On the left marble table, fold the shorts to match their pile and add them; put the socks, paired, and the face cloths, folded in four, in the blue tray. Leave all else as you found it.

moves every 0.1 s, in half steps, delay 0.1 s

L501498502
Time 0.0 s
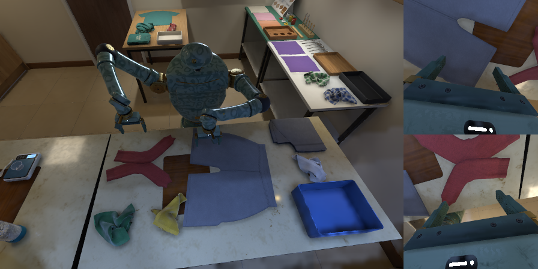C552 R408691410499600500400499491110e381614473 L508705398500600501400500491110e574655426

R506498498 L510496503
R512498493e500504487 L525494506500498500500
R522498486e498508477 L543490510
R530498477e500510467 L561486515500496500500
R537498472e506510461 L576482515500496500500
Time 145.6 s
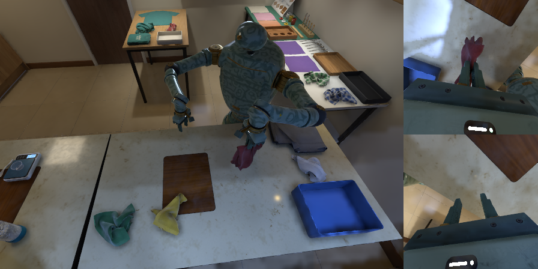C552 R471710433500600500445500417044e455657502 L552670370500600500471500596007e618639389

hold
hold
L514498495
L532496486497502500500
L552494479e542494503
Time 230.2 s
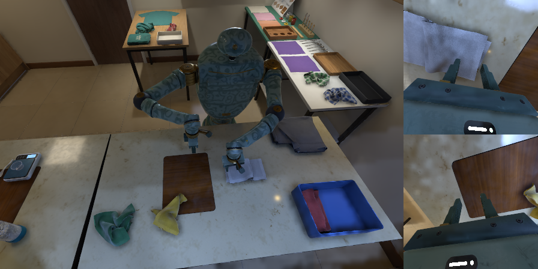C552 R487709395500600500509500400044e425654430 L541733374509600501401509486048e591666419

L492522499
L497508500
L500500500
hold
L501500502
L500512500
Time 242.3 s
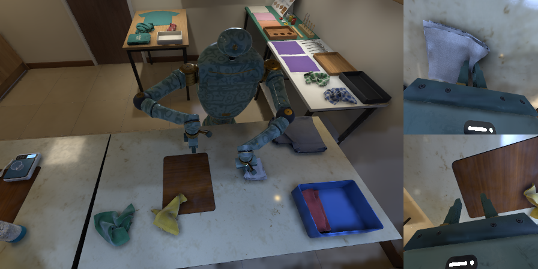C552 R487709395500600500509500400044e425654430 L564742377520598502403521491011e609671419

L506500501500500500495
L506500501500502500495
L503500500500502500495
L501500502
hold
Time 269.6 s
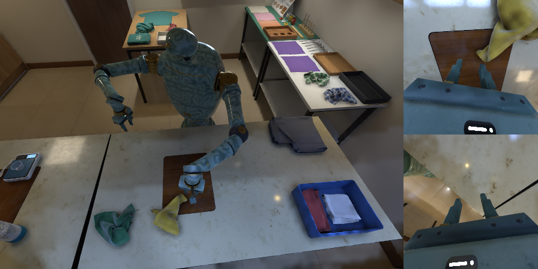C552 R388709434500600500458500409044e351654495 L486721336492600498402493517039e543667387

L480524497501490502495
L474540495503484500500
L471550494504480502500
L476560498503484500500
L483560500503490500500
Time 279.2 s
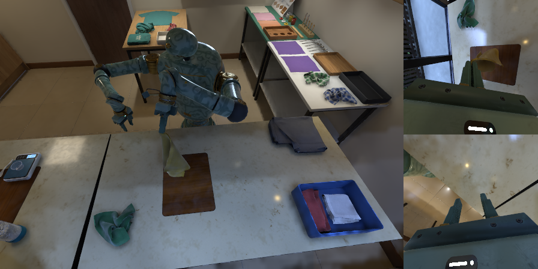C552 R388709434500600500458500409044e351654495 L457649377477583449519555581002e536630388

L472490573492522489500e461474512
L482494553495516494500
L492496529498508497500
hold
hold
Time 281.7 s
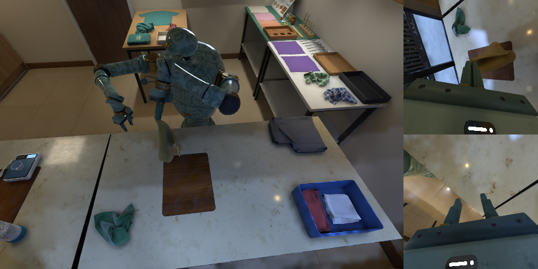C552 R387709434500600500458500409044e351654495 L451647391476582448534558574002e527623391

hold
hold
hold
hold
hold
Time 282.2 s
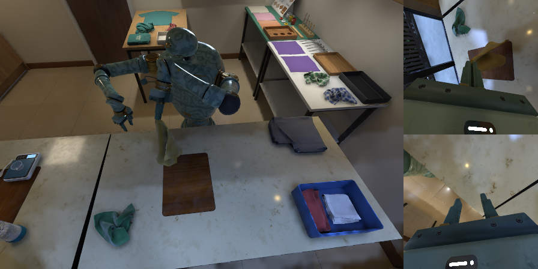C552 R387709434500600500458500409044e351654495 L451647391476582448534558574002e527623391

hold
hold
hold
hold
hold
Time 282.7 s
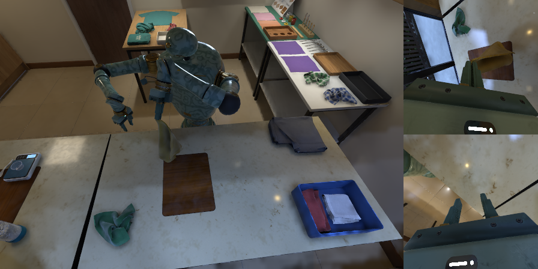C552 R387709434500600500458500409044e351654495 L451647391476582448534558574002e527623391

hold
hold
hold
hold
hold
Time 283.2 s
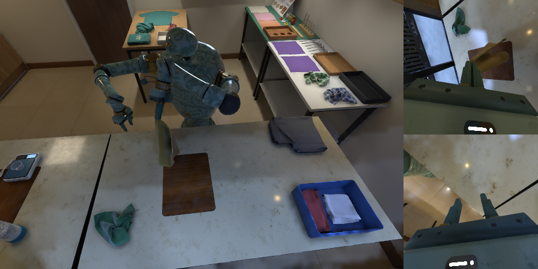C552 R387709434500600500458500409044e351654495 L451647391476582448534558574002e527623391

hold
hold
hold
hold
hold
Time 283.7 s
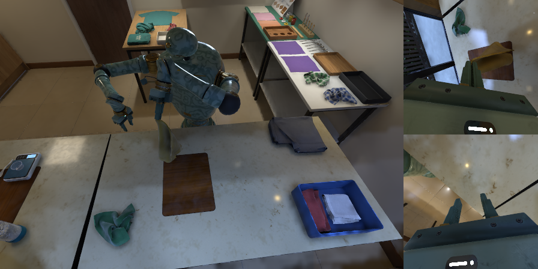C552 R387709434500600500458500409044e351654495 L451647391476582448534558574002e527623391

hold
hold
hold
hold
hold
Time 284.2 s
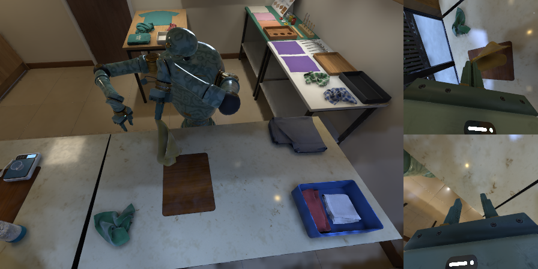C552 R387709434500600500458500409044e351654495 L451647391476582448534558574002e527623391

hold
hold
hold
hold
hold
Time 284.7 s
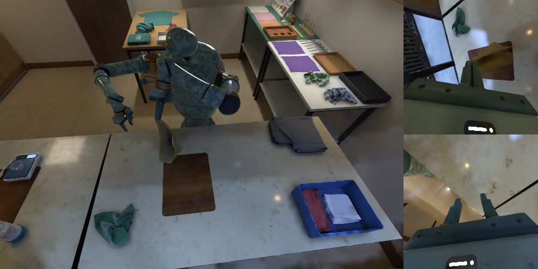C552 R387709434500600500458500409044e351654495 L451647391476582448534558574002e527623391

hold
hold
hold
hold
hold
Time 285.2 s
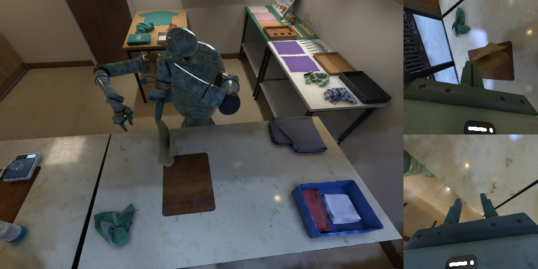C552 R387709434500600500458500409044e351654495 L451647391476582448534558574002e527623391

hold
hold
hold
hold
hold
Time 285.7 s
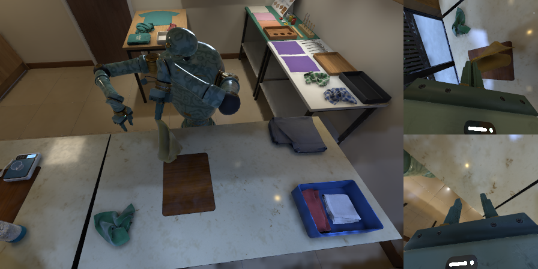C552 R387709434500600500458500409044e351654495 L451647391476582448534558574002e527623391

hold
hold
hold
hold
hold
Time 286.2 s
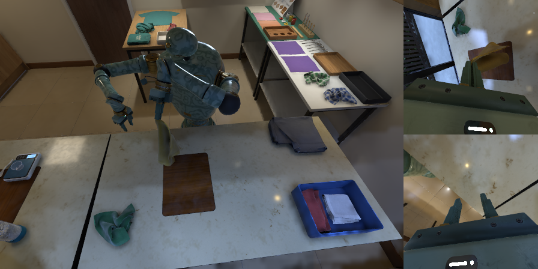C552 R387709434500600500458500409044e351654495 L451647391476582448534558574002e527623391

B498503505
B493509516
B486516531
B480523545
B475529556
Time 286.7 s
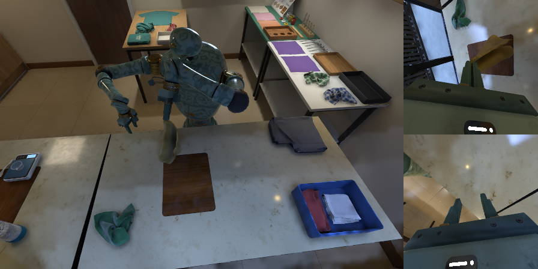C552 R398710429501600500463500407044e356654490 L464647391480582446529558576002e537623394

B471534565
B468537571
B466538574
B466538573
B468536569
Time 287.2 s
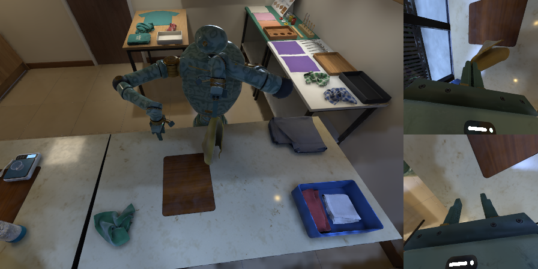C552 R451709416500600500491500400044e396654461 L526647398495582443507558581002e597623423

B472532562
B477527553
B482521541
B488514527
B495506512
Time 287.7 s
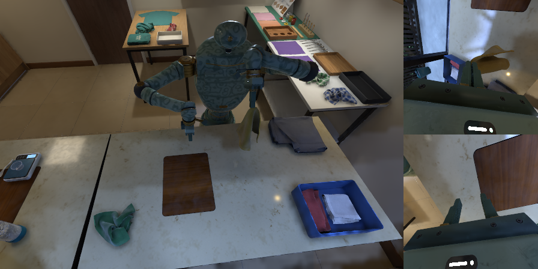C552 R485709416500600500508500400044e423654451 L562647411505582442493558581002e627623448

L494500499
hold
hold
hold
hold
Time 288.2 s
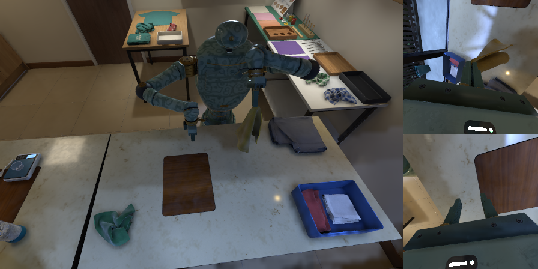C552 R486709415500600500509500400044e423654450 L562647411505582442493558581002e628623449

hold
hold
R501498502
R506496501499502496500 L502498499500494503500
R509496498499504488500 L500500493500490503500
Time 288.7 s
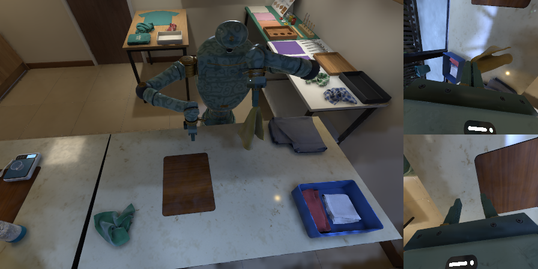C552 R486709415501600500508500400044e423654450 L562647411506582443491558581002e628623449

R515494496500504483500 L500500487501484504500
R522492496500506477500 L501500484502480506500
R528490494501508472500 L502502483502476509500
R531488494500508470500 L501502482502472509500
R534488492499508468500 L501500482502470509500
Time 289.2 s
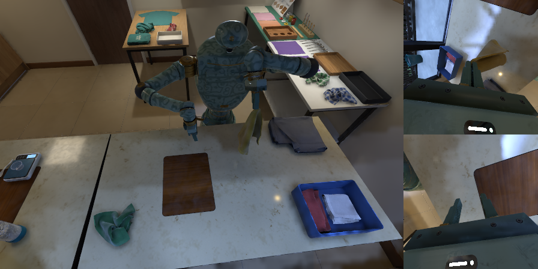C552 R492707414523597499502499400044e420657454 L562648406512583446472555578002e625620449

R534488492499508468497 L501500482502472509500
R536488491499508468500 L501502482500472510500
R537488490499510468500 L501502482500472510500
R537488490499510468500 L500502483500472507500
R537488490499510468500 L501500484500472507500e480494497
